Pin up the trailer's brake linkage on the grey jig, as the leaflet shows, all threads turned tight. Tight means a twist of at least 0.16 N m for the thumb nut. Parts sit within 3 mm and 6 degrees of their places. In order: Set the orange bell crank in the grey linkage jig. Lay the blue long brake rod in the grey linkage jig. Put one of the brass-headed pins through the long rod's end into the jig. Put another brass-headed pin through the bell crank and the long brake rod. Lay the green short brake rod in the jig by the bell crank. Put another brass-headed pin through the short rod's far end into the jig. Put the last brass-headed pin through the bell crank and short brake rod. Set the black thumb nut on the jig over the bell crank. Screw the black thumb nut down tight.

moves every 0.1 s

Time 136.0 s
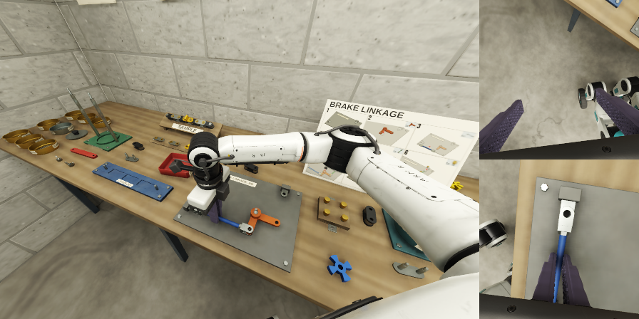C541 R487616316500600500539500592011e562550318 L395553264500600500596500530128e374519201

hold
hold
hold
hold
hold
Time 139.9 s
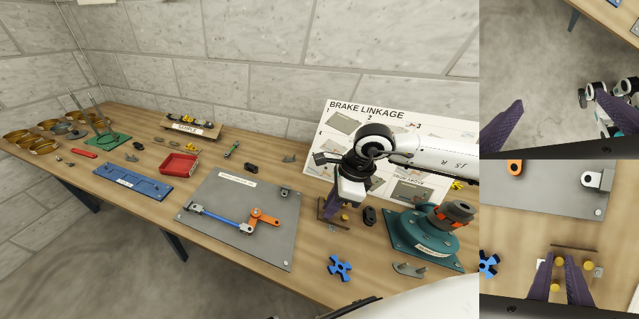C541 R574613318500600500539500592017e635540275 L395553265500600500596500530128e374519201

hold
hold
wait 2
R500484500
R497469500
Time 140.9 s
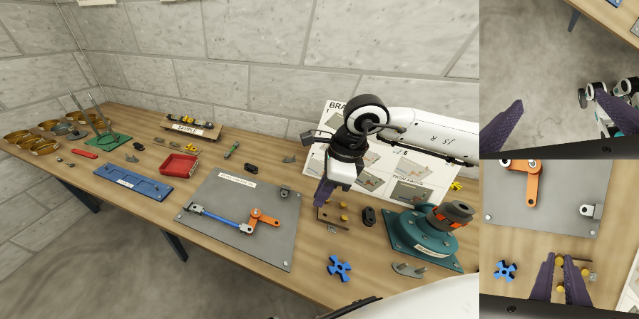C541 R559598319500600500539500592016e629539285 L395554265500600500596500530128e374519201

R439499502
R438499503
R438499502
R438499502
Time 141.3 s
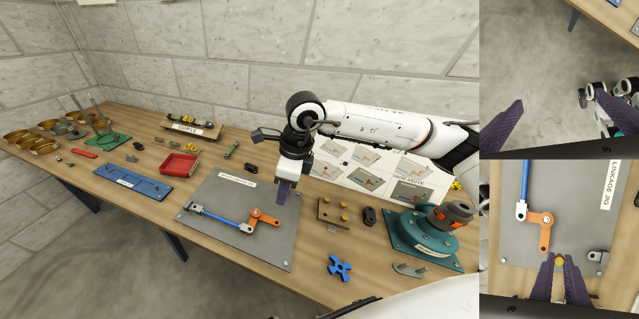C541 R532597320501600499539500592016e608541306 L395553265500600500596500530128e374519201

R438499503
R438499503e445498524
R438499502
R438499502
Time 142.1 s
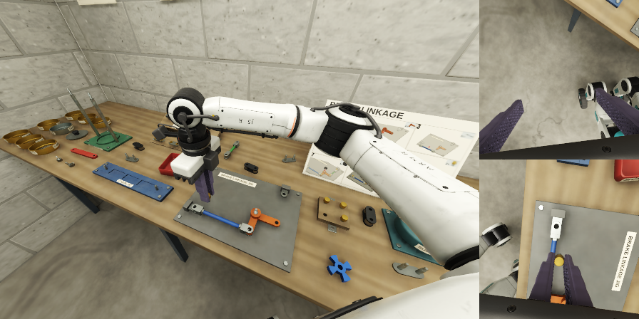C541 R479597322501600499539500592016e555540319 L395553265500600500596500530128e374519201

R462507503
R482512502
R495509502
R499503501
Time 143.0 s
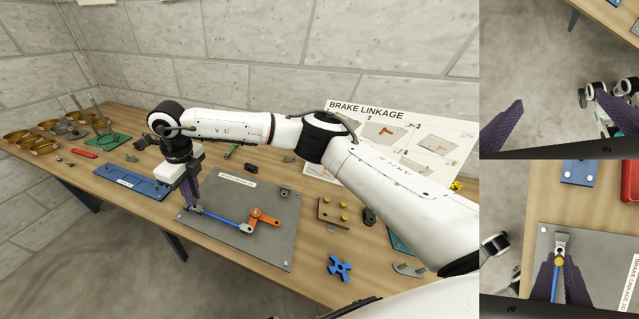C541 R470604323500600500539500592016e544542316 L395553265500600500596500530128e374519201

R498512501
R500510501
R500511501
R500511500
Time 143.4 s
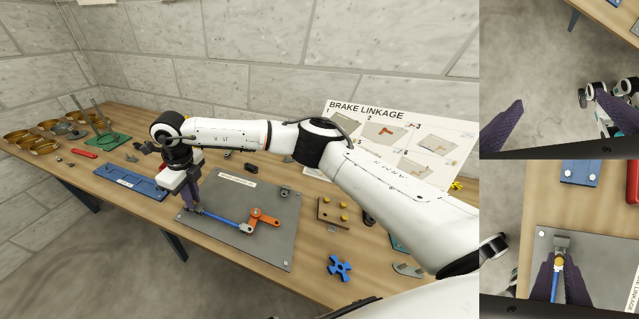C541 R469609323500600500539500592016e544545316 L395553265500600500596500530128e374519201

R500510500
hold
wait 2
R500501499500500500518
hold
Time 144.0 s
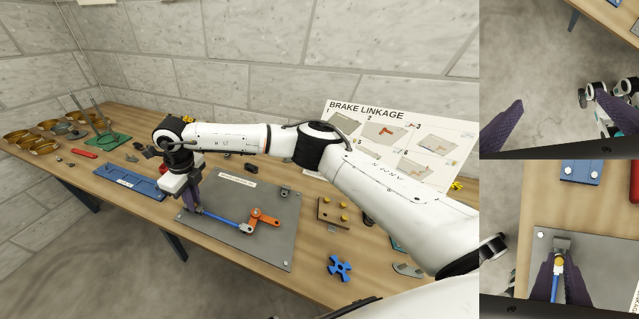C541 R469612323500600500539500592016e544546316 L395553265500600500596500530128e374519201

hold
R500501500
hold
hold
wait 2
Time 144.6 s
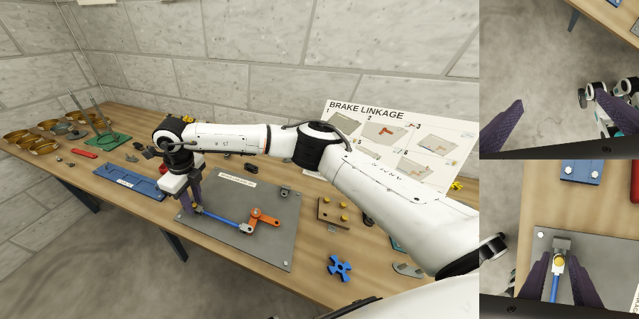C541 R469612323500600500539500592034e544546316 L395553265500600500596500530128e374519201

R502487500
R508475500
R524475502
R541484503
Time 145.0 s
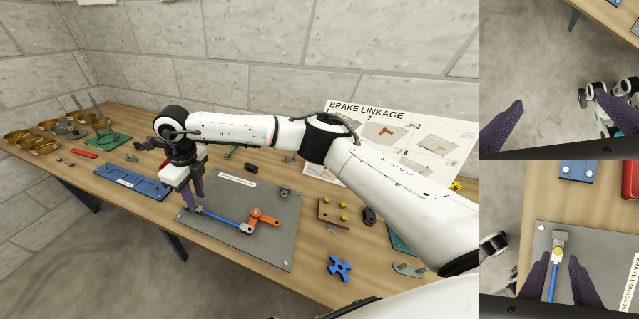C541 R474604324500600500539500592034e549543317 L395553265500600500596500530128e374519201

R553492503
R559497503
R561500503
R562501504
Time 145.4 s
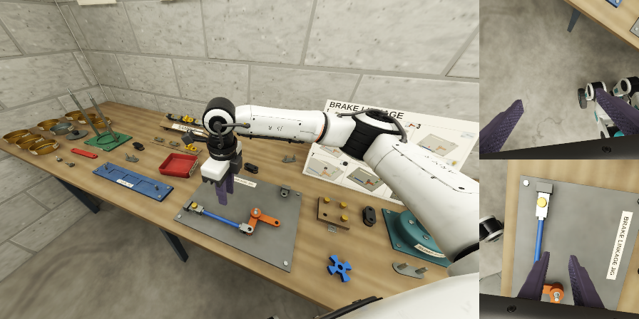C541 R499602325500600501539500592034e573542318 L395553265500600500596500530128e374519201

R562501504
R562501503
R562500503
R561500503
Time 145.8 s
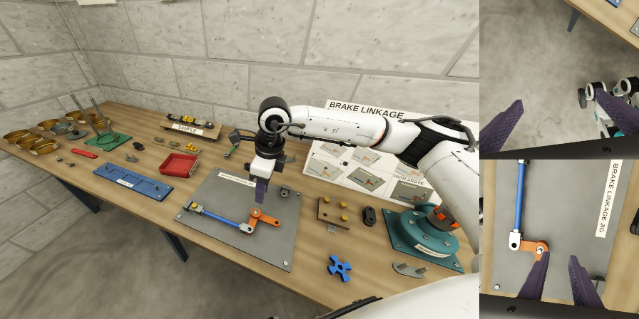C541 R526602327499600500539500592034e599543311 L395553265500600500596500530128e374519201

R561500503
R561501503
R561500504
R561500504
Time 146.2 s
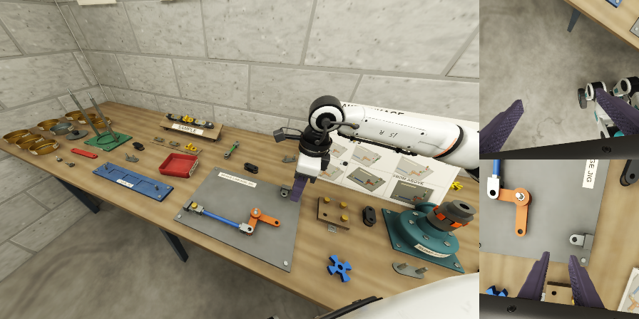C541 R553602328499600500539500592034e620541295 L395553265500600500596500530128e374519201

R560500503
R556501503
R541504502
R524506501
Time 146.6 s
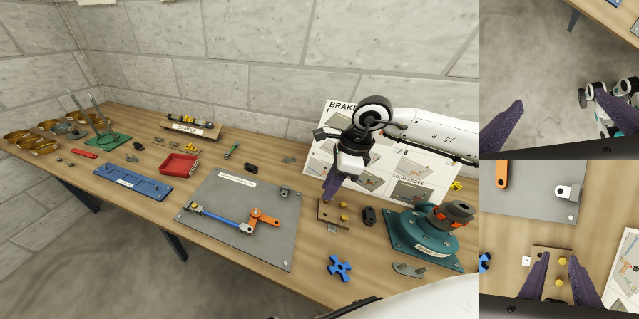C541 R574602329500600500539500592034e632539280 L395553265500600500596500530128e374519201

R510505501
hold
hold
hold
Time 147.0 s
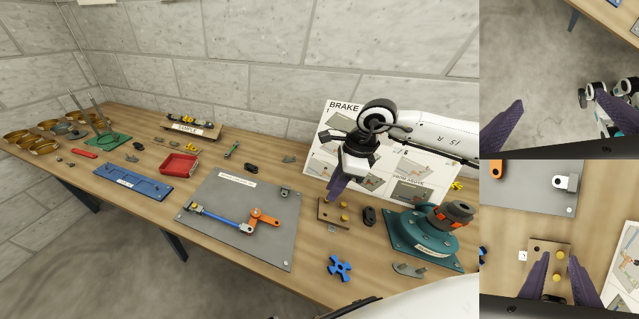C541 R578604330500600500539500592034e633539278 L395553265500600500596500530128e374519201

hold
R501510501
R502519502
R502521501
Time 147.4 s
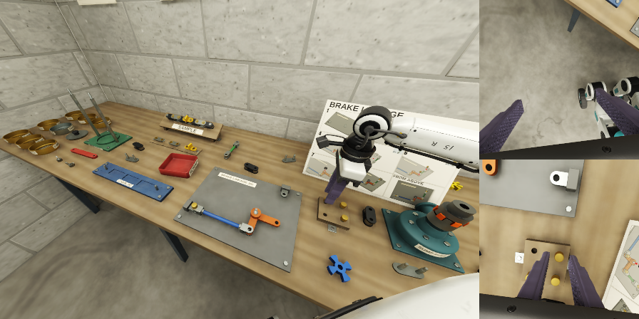C541 R579609330500600500539500592034e633540278 L395553265500600500596500530128e374519201

R500517500
R500510500
hold
R500500500
R500500500500500500466
hold
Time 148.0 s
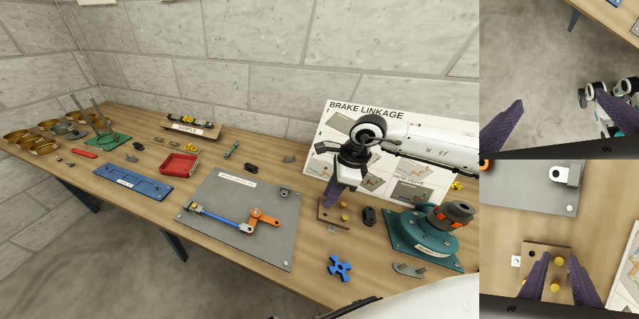C541 R579613330500600500539500592034e633540278 L395553265500600500596500530128e374519201

hold
hold
hold
hold
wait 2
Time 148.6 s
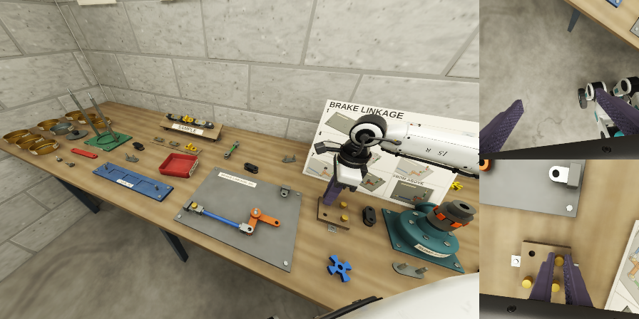C541 R579613330500600500539500592016e633540278 L395553265500600500596500530128e374519201

R500486500
R498471499
R490466495
R479469492500500500500
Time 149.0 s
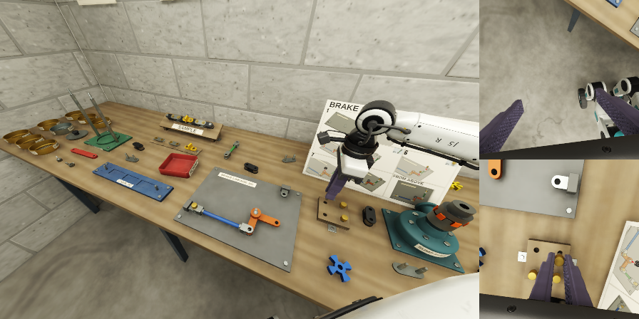C541 R577603329500600500539500592016e633539279 L395553265500600500596500530128e374519201

R465480487e490497519
R454491481e484498526
R448497479
R446499478
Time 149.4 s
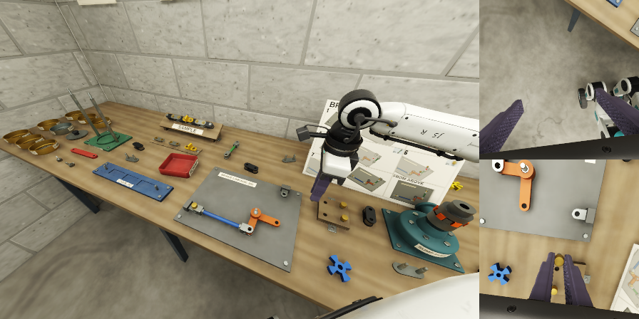C541 R559597322501600500539499592016e626539290 L395553264500600500596500530128e374519201

R446499478
R447499478
R447498479
R447498479e452498532
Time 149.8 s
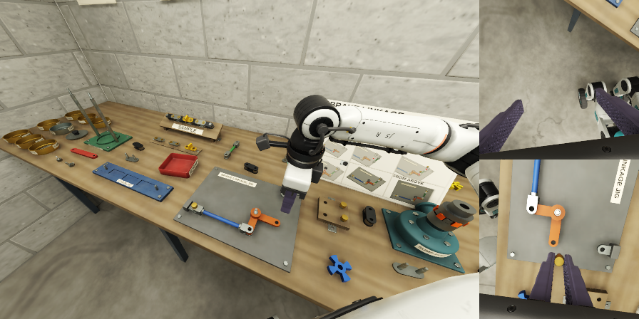C541 R535597312501600500539500592016e609541305 L395553265500600500596500530128e374519201

R449500479
R454501481
R469507488
R485512495
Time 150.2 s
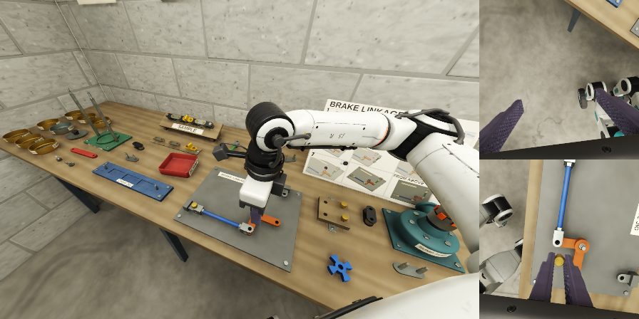C541 R516597304501600500539499592016e589540315 L395553265500600500596500530128e374519201

R496509498
hold
hold
hold
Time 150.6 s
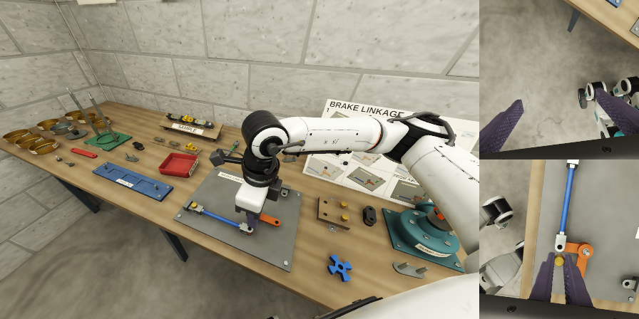C541 R515600304500600500539500592016e589542315 L395553265500600500596500530128e374519201

R496509501
R493517503
R495517502
R498512501
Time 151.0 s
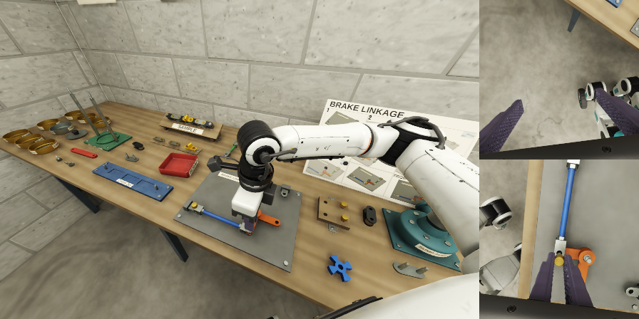C541 R513605305500600500539500592016e587544315 L395553264500600500596500530128e374519201

R499510500
R500511500
R500511500
R500509500
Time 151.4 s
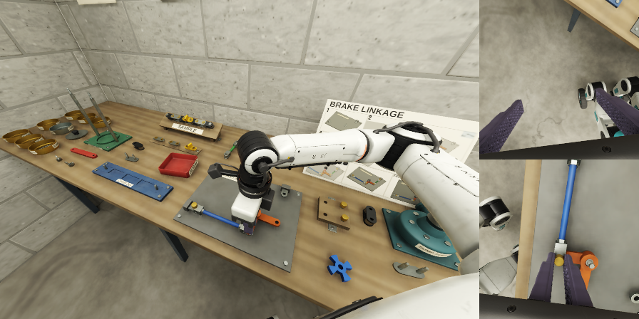C541 R513610305500600500539500592016e587547315 L395553265500600500596500530128e374519201

R500505500
R500502500
hold
hold
R500501500500500500518
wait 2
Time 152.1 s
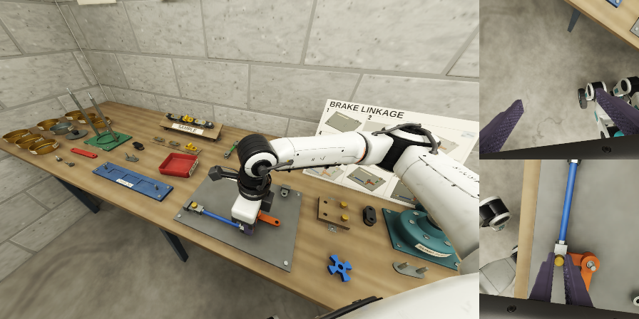C541 R513611305500600500539500592016e587547315 L395553265500600500596500530128e374519201

hold
hold
hold
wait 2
R500483500
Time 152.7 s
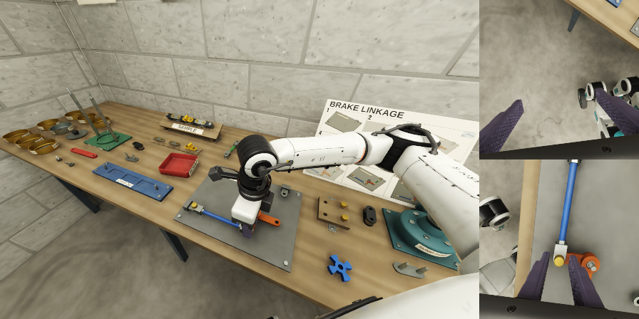C541 R513611305500600500539500592034e587548315 L395553265500600500596500530128e374519201

R500467500500500500503
R500465500
R500472500
R500484500
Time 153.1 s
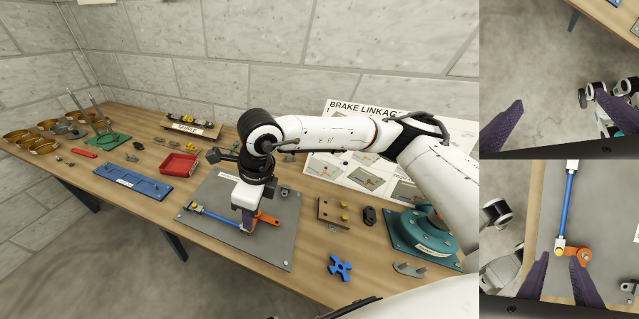C541 R513598305500600500539500592037e587541316 L395553265500600500596500530128e374519201

hold
hold
hold
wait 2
B500500503
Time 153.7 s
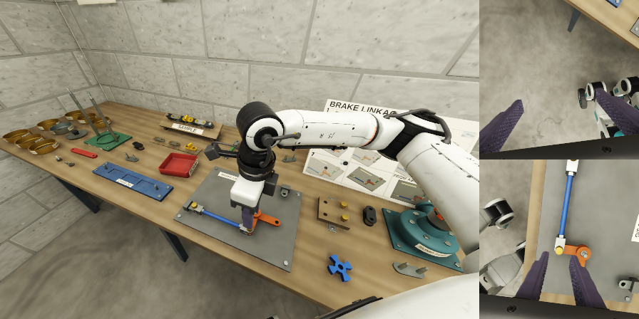C541 R513597305500600500539500592037e586540316 L395553265500600500596500530128e374519201

B500500510
B500500521
L499500499 B500500533
B500500544
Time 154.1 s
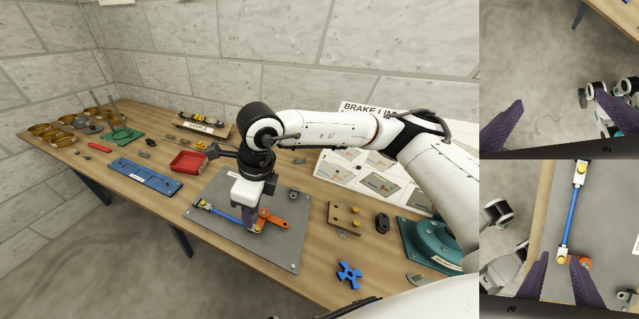C541 R513597305500600500539500592037e588540315 L395553264500600500596500530128e374519203

R499500500 B500500553
L500500499 B500500560
R499500500500499500500 B500500567
B500500572
